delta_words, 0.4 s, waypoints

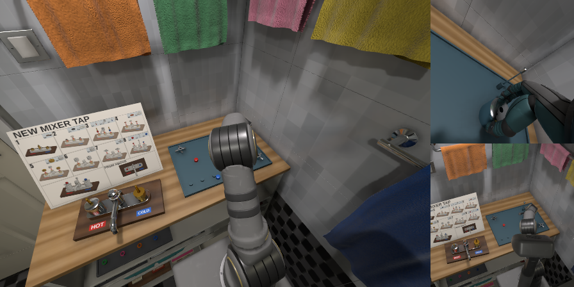R 82 583 616, 0 100 0, -1 0 100, 42, tips 13 11 104, 20 65 105, 5 65 105. Base. Camera 623, 0 69 72, 100 0 0

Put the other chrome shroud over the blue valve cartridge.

R left 108 up 74 near 92 ccw 19 close 13t501517497i499491498m500492497 B500500500
